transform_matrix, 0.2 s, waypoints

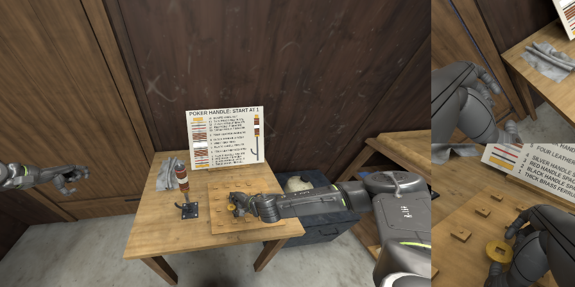R 430 -148 18, 2 40 -91, 100 -1 2, 23, tips 14 15 91, 14 63 92, 5 37 59, -8 34 52, -18 34 46. L 523 369 201, -9 -33 -94, -97 26 0, 26, tips 13 -13 91, 13 -66 91, 6 -37 63, -8 -33 55, -18 -33 50. Base. Camera 137 -17 621, 77 -16 -62, -21 -98 0
right matrix: 0.000 1.000 0.023 0.430 0.915 -0.009 0.404 -0.148 0.404 0.021 -0.914 0.018; gripper: 0.023; thumb: 0.014 0.015 0.091; index: 0.014 0.063 0.092; middle: 0.005 0.037 0.059; ring: -0.008 0.034 0.052; little: -0.018 0.034 0.046
left matrix: -0.240 -0.967 -0.090 0.523 -0.909 0.256 -0.330 0.369 0.342 0.002 -0.940 0.201; gripper: 0.026; thumb: 0.013 -0.013 0.091; index: 0.013 -0.066 0.091; middle: 0.006 -0.037 0.063; ring: -0.008 -0.033 0.055; little: -0.018 -0.033 0.050
base: 0.000 0.000 0.000

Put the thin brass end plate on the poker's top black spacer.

right matrix: 0.000 1.000 0.023 0.430 0.915 -0.009 0.403 -0.148 0.403 0.021 -0.915 0.018; index: 0.014 0.064 0.091; middle: 0.005 0.037 0.062; ring: -0.008 0.033 0.054; little: -0.018 0.034 0.047
left gripper: 0.025; thumb: 0.013 -0.014 0.091; index: 0.013 -0.066 0.092; ring: -0.009 -0.034 0.055
